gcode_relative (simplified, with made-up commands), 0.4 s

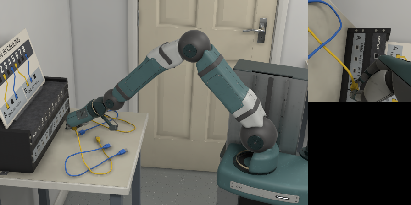R 42 -673 103, -52 -50 -69, 69 -72 0, 2, tips 15 35 124, 16 59 125, 7 45 63. Base. Camera 1351 138 949, -84 -32 -44, -36 93 1

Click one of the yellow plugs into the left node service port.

G91 G1 X1.3 Y0.4 Z0.5 A0.0 B0.0 C0.0 S0.0
